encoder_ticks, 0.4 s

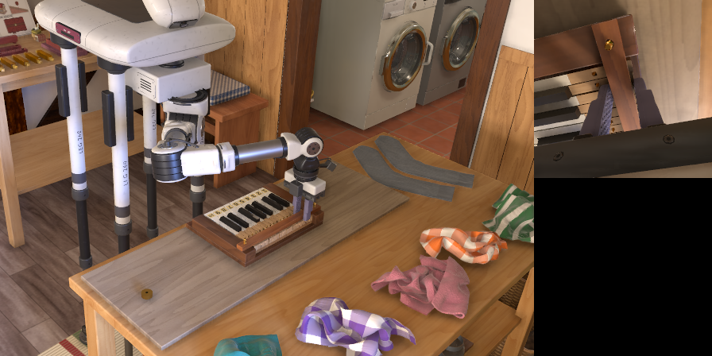R joints 51 100 -81 113 -77 93 -26, 680 60 67, 0 3 -100, 100 1 0, 27. Torso joints 578. Base. Camera 1625 -1131 1043, -58 64 -50, 71 70 7
2627,3181,1130,3338,1173,3108,1747,27,578,0,0,2048

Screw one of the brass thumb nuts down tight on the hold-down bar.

2628,3185,1139,3336,1181,3112,1745,27,578,0,0,2048
